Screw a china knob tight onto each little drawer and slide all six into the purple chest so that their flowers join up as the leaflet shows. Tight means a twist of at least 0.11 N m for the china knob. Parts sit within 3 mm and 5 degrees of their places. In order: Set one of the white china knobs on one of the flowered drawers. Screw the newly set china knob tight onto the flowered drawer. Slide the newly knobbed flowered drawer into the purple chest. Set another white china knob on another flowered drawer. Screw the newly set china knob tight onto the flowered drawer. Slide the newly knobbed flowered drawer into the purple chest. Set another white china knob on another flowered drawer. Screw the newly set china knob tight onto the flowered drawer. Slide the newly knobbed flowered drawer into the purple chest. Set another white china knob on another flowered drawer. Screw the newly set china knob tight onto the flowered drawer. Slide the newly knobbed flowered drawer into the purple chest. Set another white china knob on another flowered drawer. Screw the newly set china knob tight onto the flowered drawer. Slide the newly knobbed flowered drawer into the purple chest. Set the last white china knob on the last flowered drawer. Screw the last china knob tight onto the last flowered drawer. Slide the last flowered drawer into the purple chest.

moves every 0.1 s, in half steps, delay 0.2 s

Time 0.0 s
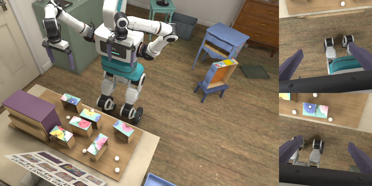C549 R396697467500600500407500536128e374645538 L485681461500600500407500536128e553637483

hold
R500496500 L500496500
R500486500e500486500 L500486500e500486500
R500472500e500470500 L500472500e500470500
R500460500e500460500 L500460500e500460500
R500452500e502458499 L500452500e498458500
R500450500e502458499 L500450500e496458501
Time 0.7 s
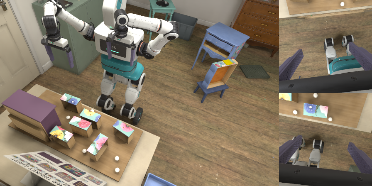C549 R396690467500600500407500536128e375639538 L485673461500600500407500536128e553631483

R500456500e500460500 L500456500e498460501
R500460500e500460500 L500460500e500460500
R500462500e500460500 L500462500e500460500
R500462500e500460500 L500462500e500460500
R500462500e500460500 L500462500e500460498
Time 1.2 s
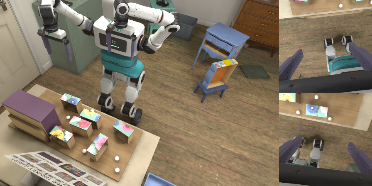C549 R396678467500600500407500536128e375628537 L485661461500600500407500536128e552620483

R500460500e500460500 L500460500e500460498
R500462500e500460500 L500462500e500460500
R500460500e500460500 L500460500e500460500
R500462500e498460500 L500462500e502460500
R500470500e496462501 L500470500e504460499
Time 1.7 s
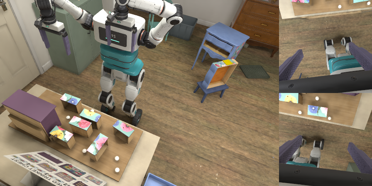C549 R396666467500600500407500536128e375616538 L485650461500600500407500536128e552609483

R500484500e496474501 L500484500e504474499
hold
hold
hold
hold
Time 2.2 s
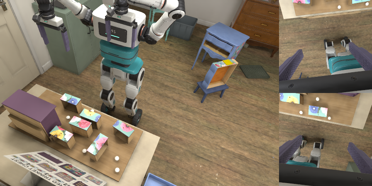C549 R396664467500600500407500536128e374611538 L485647461500600500407500536128e553603483

L500498500
B498500505
B495500516
B491500529
R504498501 L504498501 B487500540
B483499549
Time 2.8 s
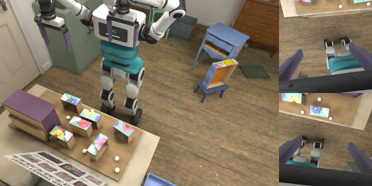C549 R403663465500600500405500530128e376611535 L492647464500600500405500530128e557603488

R502498500 B480499558
L501500502 B478499566
R502500500 B477498571
B476498574
B475498575
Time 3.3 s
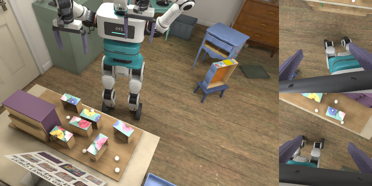C549 R427663460500600500400500509128e386611521 L514647479500600500400500509128e573603518

B476498574
L500498502 B477498571
B478499566
B480499560
B483499552
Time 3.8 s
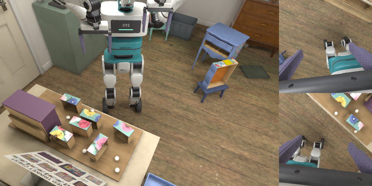C549 R458663462500600500402500481128e402611510 L537647504500600500402500481128e583603559

B487499542
B490500531
R499500498 L499502496 B494500519
R498500500 L499500498 B498500508
R497500497 B505500506
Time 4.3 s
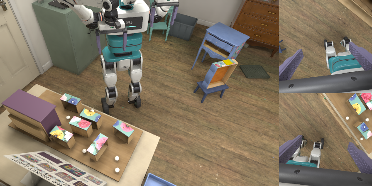C549 R474663466500600500406500467128e412611505 L545647520500600500406500467128e583603580

B514500513
B524501524
R505502497 B534501534
B542502543
R502502499 B549502550
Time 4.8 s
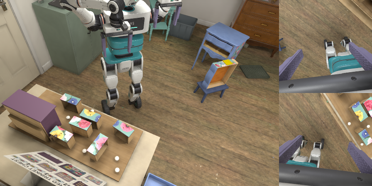C549 R489663454500600500409500459128e421611491 L555647514500600500409500459128e587603578

B555503556
R504500499 B560503561
L504502501 B564504565
B566504567
B566504567
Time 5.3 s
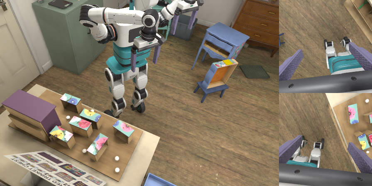C549 R534663430500600500421500439128e458611452 L585647503500600500421500439128e600603573

B565504566
B563504563
B558504559
B553503554
B546502547
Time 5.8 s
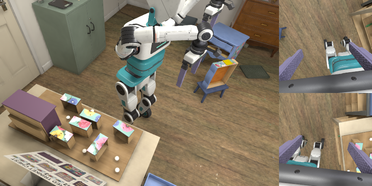C549 R582663417500600500437500423128e508611419 L615647500500600500436500423128e616603571

B538501539
B530501530
R496498501 L496498499 B521501521
B510500511
R494500501 B503500501
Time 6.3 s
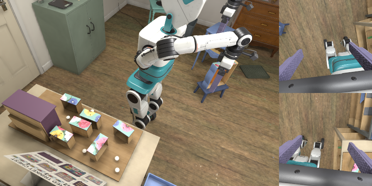C549 R612663415500600500448500415128e539611406 L634647501499600500448500415128e625603572

R494498501 B501500492
B503500484
B506499476
R501502496 B508499468
B510500460
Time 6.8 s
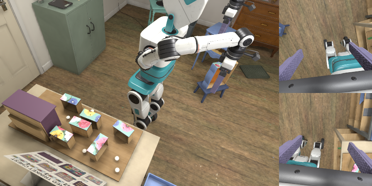C549 R609663411500600500445500417128e536611405 L635647497500600500444500417128e628603567

L499500498 B511500452
R500500500 B512500446
B514499440
B515499435
B516499431
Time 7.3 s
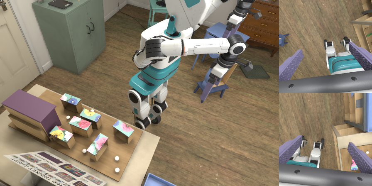C549 R593663396500600500430500429128e520611404 L635647475500600500430500429128e642603546

R498500500 B517499427
B517499423
B517498421
B518498420
B518499420
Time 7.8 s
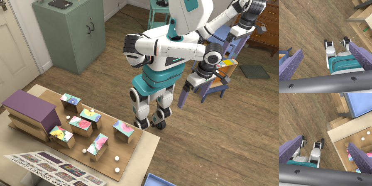C549 R561663379500600500411500455128e497611409 L626647441500600500411500455128e655603510

B518499420
L500500500 B518499422
B517499424
B516499427
B516499431
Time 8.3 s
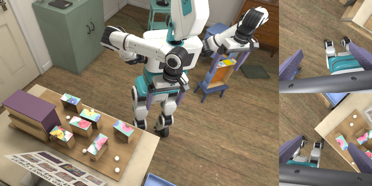C549 R528663372500600500401500484128e475611421 L608647412500600501401500484128e656603469

B515499436
B513499441
B512499447
R501500502 B510500454
R502500500 L502500500 B509500461
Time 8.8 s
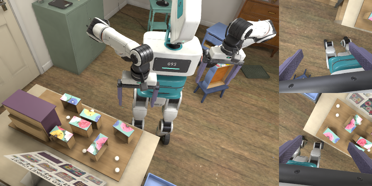C549 R504663374500600500400500505128e461611435 L590647396500600500400500505128e648603438

B507500469
B505500477
B503500485
R502500499 L503500503 B502500493
R502500499
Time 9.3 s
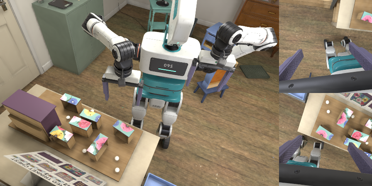C549 R492663378500600500401500516128e456611442 L580647390500600500401500516128e642603425

hold
hold
hold
hold
hold
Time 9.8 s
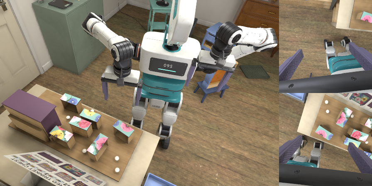C549 R492663377500600500401500516128e456611442 L581647390500600500401500516128e643603425

R494510499500500500460 L504502499
R484524496500502500460 L511506498
R473544494500506500460 L519510496
R463562489500514500500 L530514495
R450582486500530500460 L539518493
R442596484500548500460e448554494 L545522492
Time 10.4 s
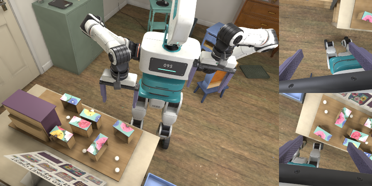C549 R487671376500600500402500520103e451615442 L584649389500600500401500516128e647605424

R438602483500564500460e445568491 L547522493
R436604483500576500464e452564495 L547522493e539520509
R438604483500582500500e458562496 L549522493
R440604484498584500500e464560496 L549522493e539530499
R438606483498584501500e468562497 L549524491e539540491
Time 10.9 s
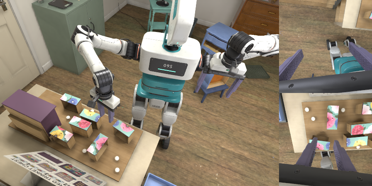C549 R469701371500600501434500575042e438631439 L598655387500600500401500516128e658611426

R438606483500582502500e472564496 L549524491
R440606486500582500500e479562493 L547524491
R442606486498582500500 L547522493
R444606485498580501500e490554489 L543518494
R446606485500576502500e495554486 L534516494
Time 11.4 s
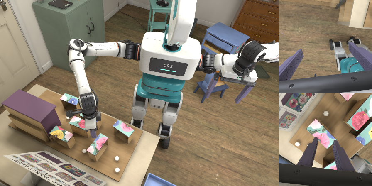C549 R452731367500600501508499600042e432648437 L611662385500600500401500516128e668621426

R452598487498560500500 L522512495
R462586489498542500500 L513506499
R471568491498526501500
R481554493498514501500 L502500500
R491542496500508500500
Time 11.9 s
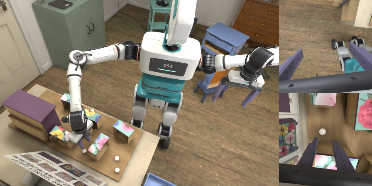C549 R440756364500600501556499583042e432661433 L617664384500600500401500516128e672625427

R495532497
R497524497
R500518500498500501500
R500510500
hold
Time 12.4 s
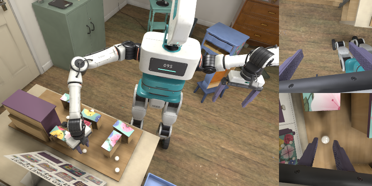C549 R439765363500600501559499581042e433665431 L617664384500600500401500516128e672625427

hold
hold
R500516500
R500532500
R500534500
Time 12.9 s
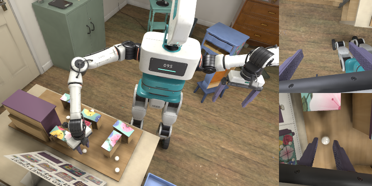C549 R439768364500600500559500581042e433666431 L617664384500600500401500516128e672625427

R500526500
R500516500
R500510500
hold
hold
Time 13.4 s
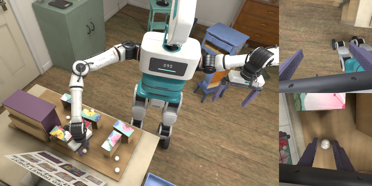C549 R439773364500600500559500581042e434670429 L617664384500600500401500516128e672625427

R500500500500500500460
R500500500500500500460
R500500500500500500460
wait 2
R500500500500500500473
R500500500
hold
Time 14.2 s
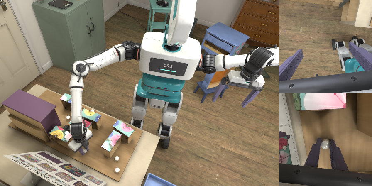C549 R439773364500600500559500581023e434670429 L617664384500600500401500516128e672625427

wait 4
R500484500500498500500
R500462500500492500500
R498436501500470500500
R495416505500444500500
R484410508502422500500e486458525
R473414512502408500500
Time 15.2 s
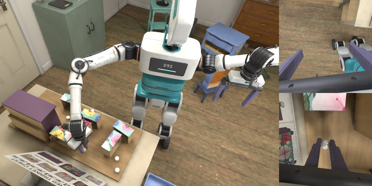C549 R438763364500600499544501590023e431664434 L617664384500600500401500516128e672625427

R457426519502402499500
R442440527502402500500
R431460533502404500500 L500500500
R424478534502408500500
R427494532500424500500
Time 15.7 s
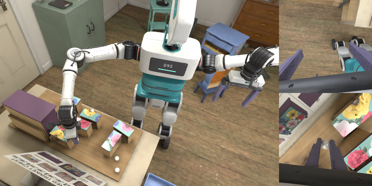C549 R425741370500600500450500587023e426658444 L617664384500600500401500516128e672625427

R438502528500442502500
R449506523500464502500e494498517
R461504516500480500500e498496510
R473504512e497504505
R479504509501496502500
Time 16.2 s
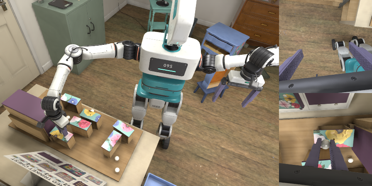C549 R409741377501600500416501554023e423660450 L617664384500600500401500516128e672625427

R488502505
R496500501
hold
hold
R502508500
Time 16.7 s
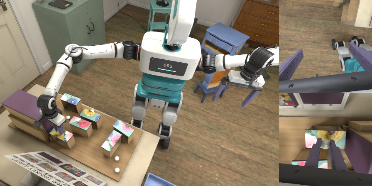C549 R406742378500600500415499552023e423660450 L617664384500600500401500516128e672625427

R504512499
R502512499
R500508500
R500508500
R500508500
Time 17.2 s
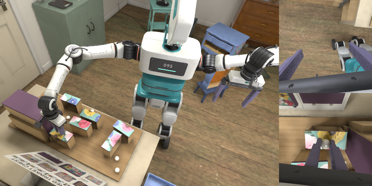C549 R406744378499600500415499552023e423661450 L617664384500600500401500516128e672625427

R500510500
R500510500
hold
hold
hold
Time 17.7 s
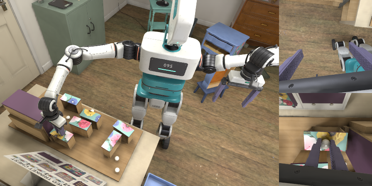C549 R406746378500600500415500552023e423662449 L617664384500600500401500516128e672625427

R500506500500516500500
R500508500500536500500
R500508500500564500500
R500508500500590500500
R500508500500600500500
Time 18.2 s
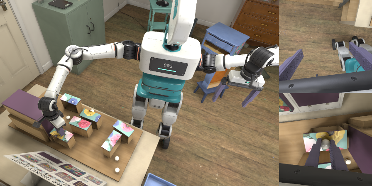C549 R406746378500600500432500574023e423662449 L617664384500600500401500516128e672625427

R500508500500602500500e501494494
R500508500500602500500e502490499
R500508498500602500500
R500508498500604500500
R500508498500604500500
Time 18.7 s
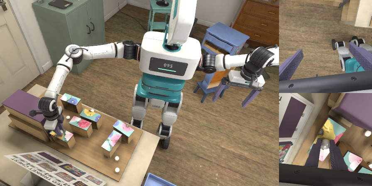C549 R406746378500600500531500595023e424660449 L617664384500600500401500516128e672625427

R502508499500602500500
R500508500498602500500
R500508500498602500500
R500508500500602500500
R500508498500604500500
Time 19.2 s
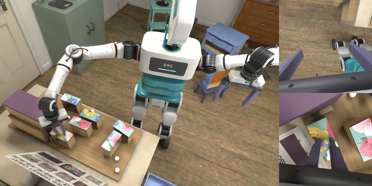C549 R406746378500600500593500536023e424660449 L617664384500600500401500516128e672625427

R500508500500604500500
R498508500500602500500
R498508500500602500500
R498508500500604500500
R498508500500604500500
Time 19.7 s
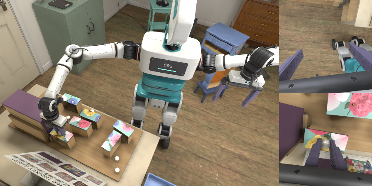C549 R406746378500600500576500435023e424660448 L617664384500600500401500516128e672625427

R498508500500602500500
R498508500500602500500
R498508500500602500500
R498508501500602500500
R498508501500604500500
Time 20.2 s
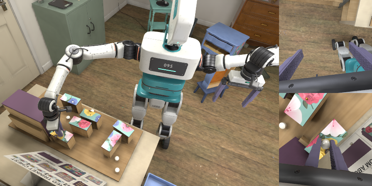C549 R406746378500600500499500400023e424660448 L617664384500600500401500516128e672625427

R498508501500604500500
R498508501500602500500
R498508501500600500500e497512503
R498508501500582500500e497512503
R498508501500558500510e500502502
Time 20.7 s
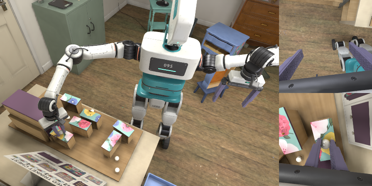C549 R406746378500600500413500451023e424661449 L617664384500600500401500516128e672625427

R498508501500532500509
hold
hold
R500500500500496500500
R502498500500474500500
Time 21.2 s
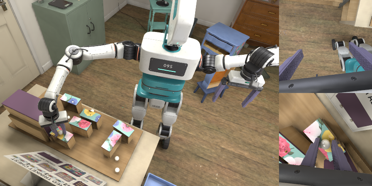C549 R406747378500600500405500469033e424661449 L617664384500600500401500516128e672625427

R500498500500446500500
R500498500500420500500
R500498500500404500500
R500498500500398500500
R500498500500396500500
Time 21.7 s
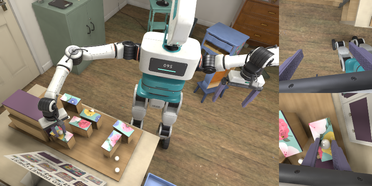C549 R406747378500600500446501416032e423662449 L617664384500600500401500516128e672625427

R500498500498394500500
R500500500498394500500e499496504
R500500500500394500500
R500498498500394500500
R500500500500396500500
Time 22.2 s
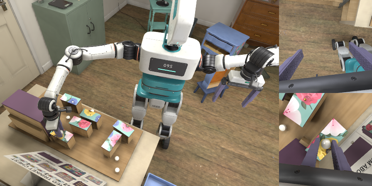C549 R406746378500600500543500410032e423662449 L617664384500600500401500516128e672625427

R500502502500396500500
R500500500500394500500
R500500500500394500500
R500500500498396500500e499496504
R500500500498396500500
